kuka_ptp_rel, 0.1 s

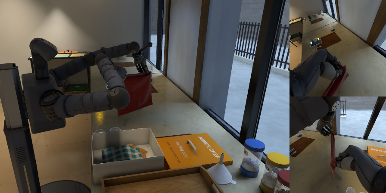R joints 107 45 -69 125 76 -82 111, 467 -55 324, 15 60 -79, 97 -25 0, 0, tips 15 43 126, 23 53 126, 4 49 127, -13 47 122, -28 48 109. L joints 114 -6 -93 39 70 -97 114, 709 16 325, 35 -22 -91, -41 -91 7, 0, tips 15 -33 123, 22 -46 124, 4 -44 124, -13 -47 122, -28 -48 110. Torso joints 561. Base. Camera -43 -1274 707, 46 81 -35, 87 -49 1

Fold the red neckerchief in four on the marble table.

R: PTP_REL {A1 -0.88, A2 0.45, A3 -0.43, A4 1.04, A5 -1.08, A6 0.48, A7 0.55}
L: PTP_REL {A1 -0.08, A2 0.34, A3 -1.65, A4 1.25, A5 1.28, A6 0.80, A7 1.25}
